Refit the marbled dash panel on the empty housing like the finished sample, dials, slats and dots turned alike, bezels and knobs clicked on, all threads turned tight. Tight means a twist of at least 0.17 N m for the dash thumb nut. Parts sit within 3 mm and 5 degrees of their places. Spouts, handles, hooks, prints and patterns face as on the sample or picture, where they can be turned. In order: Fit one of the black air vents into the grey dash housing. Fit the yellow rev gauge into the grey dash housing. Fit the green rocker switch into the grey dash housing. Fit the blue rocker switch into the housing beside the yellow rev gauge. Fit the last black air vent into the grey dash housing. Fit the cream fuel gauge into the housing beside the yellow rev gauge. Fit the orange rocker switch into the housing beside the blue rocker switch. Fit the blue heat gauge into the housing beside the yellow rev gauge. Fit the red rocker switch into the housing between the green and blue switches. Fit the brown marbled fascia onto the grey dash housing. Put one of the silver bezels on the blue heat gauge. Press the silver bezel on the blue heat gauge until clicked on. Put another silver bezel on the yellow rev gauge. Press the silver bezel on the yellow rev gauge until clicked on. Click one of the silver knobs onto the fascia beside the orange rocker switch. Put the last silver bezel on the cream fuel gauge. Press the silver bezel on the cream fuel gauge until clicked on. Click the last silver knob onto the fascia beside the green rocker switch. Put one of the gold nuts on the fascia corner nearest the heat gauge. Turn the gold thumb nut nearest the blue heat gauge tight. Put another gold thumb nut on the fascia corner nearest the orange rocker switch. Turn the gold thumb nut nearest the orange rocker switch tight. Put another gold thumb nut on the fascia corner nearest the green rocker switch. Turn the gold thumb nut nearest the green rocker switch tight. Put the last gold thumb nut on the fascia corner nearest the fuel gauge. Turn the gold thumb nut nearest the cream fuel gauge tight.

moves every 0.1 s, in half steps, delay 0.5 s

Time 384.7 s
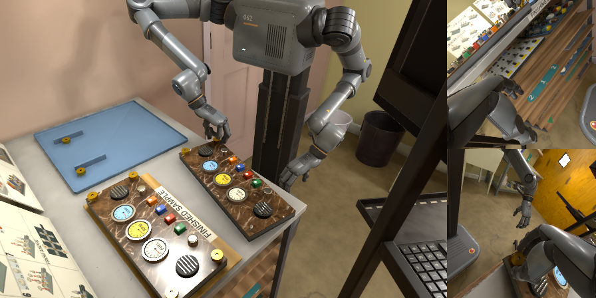C536 R496649470500600500593500463034t517521624i526571625m506572625r487540566e427557539 L569687453500600501591500541079t517502623i528406624m506405625r483404621e634608531

R500500500502466500500
R500500502502486500500
hold
hold
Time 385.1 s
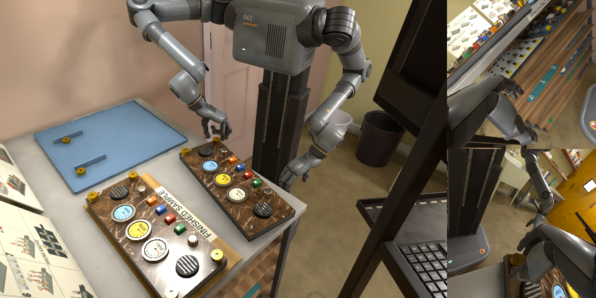C536 R496647470500600499600500503034t517521624i526572625m506572625r487540566e429559534 L569687453500600500591500541079t517502623i528406624m506405625r483404621e634608531

hold
hold
R504514499t500506500i500495500m500495500e504504491
R508526500e505508489
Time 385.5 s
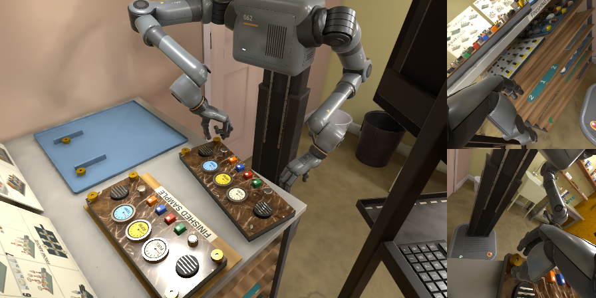C536 R496647470500600500597500526034t517521624i526572625m506572625r487540566e431562528 L569687453500600500591500541079t517502623i528406624m506405625r483404621e634608531

R506520501t500506500i500495500m500494500
R502508500t500502500i500495500m500494500
Rt500500499i500495500m500494500
Ri500495500m500494500
R502500500500508500500t500502500i500499500m500499500
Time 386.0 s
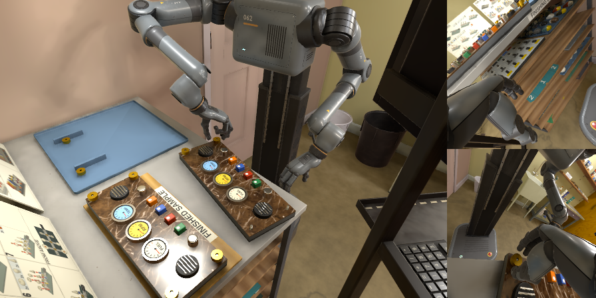C536 R496648470500600500597500525032t517522624i526571625m506571625r487540566e431562527 L569687453500600500591500541079t517502623i528406624m506405625r483404621e634609531

R500500500500518500500t502518496i499493498m500494497r500500499
R500502500500538500500t503533489i499487495m500488493r500500497
R500502500500556500500t505541482i498481493m500482491e486480536
R502500502498564500500i498481492m500483491r500500497
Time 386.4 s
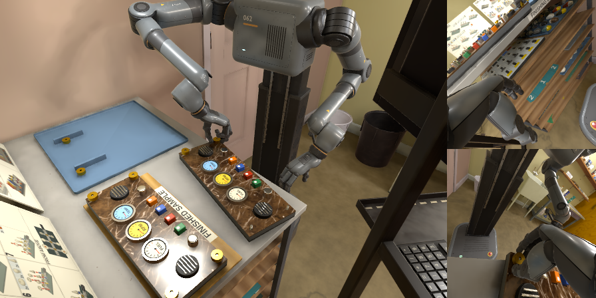C536 R497651470500600500597500525022t517525624i525565625m506563625r487540566e431563526 L569687453500600501591500541079t517502623i528406624m506405625r483404621e634609531

R502502500498564500500i498480492r500500497
R502502500500564500500t508538483
R502500500500562500500t509538483m500483492r500500497
R504500501500560498500e490536555 Le502500500
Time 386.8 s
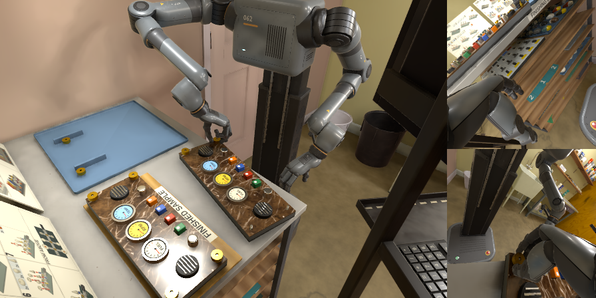C536 R497651470500600500599500511019t516527623i525563625m506561624r487540565e430562529 L569687452500600501591500541079t517502623i528406624m506405625r483404621e634609531

R504500501498562498500t511538483r500501497
R502500500498566500500
R500500500498564502500t513539482r500501498
R500500498498560500500
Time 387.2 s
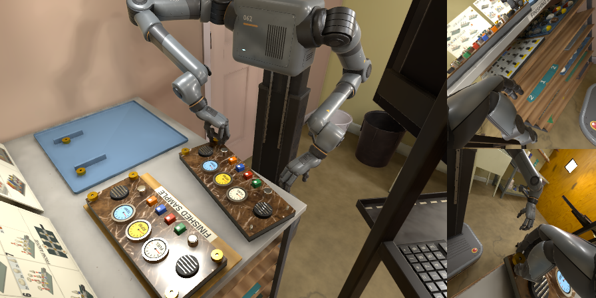C536 R497651470499600500593501464017t513529623i525563624m506561624r487540561e428557537 L569687453500600500591500541079t517502623i528406624m506405625r483404621e634609531

R498500498498552500500t515538482m500482491r500501499
R498500498500538500500
R497500497500520502500t517539482r500501499
R497500497500508502500
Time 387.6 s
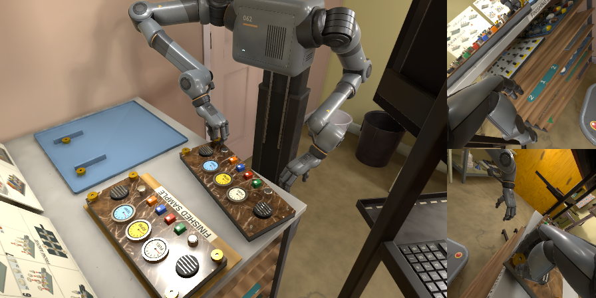C536 R497651470500600501568500427016t511529623i525562624m506561624r487541558e426569550 L569687453500600501591500541079t517502623i528406624m506405625r483404621e635609531

hold
hold
R498500498500516500500
R501500496500530500500t513539482
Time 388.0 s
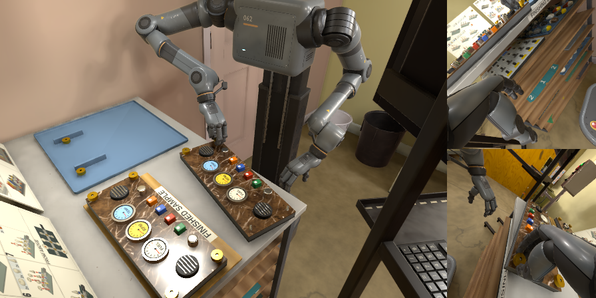C536 R498651471501600500539500408017t509529623i525562624m506561624r487542557e429581557 L569687453500600500591500541079t517502623i528406624m506405625r483404621e635609531

R501500496500536500500
R500500498500532500500
R498500498500522500500
hold
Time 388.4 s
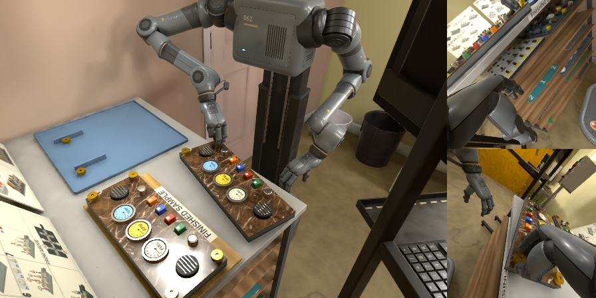C536 R498651470500600500536500407017t514528623i525562624m506562624r486543556e429582557 L569687453500600500591500541079t517502623i528406624m506405625r483404621e635609531

hold
R500500498500516502500t514540481i499483493e506514493
R501498496500532500500
R500500498500536500500
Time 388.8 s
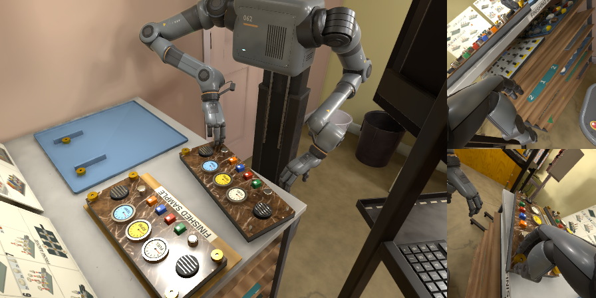C536 R498651470500600500516500401017t514528623i525561624m506562625r486543556e431589558 L569687453500600500591500541079t517502623i528406624m506405625r483404621e635609531

R500500498500532500500
R498500498500522500500
hold
Rt516540481m500479490
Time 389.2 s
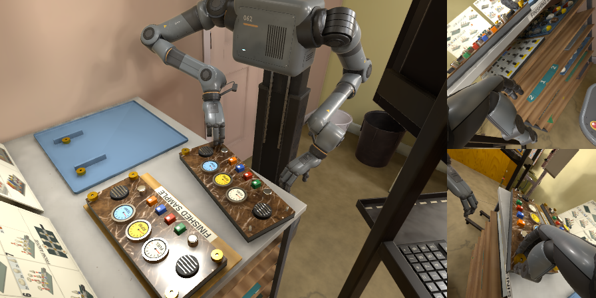C536 R498651470500600500509500400017t514528623i525561624m506562625r486543556e432591558 L569687453500600500591500541079t517502623i528406624m506405625r483404621e635609531

hold
R498500498500506500500
R500500498500518500500
R500498498500530500500
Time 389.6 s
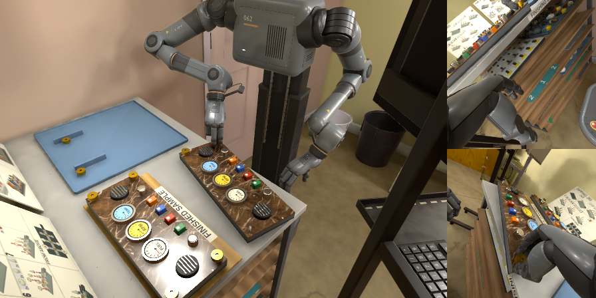C536 R498651470500600500489500401017t513528623i525560624m506563625r486543556e435596557 L569687453500600500591500541079t517502623i528406624m506405625r483404621e635609531

R498500498500536500500t512538482i499485494m500477489e519530480
R500500502500532500500t495527486i499486494
R503500505500520500500t493518490m500490495
Rt494518490i499483493m500494498
R503500503502500500500t497518490i498481493m500494498
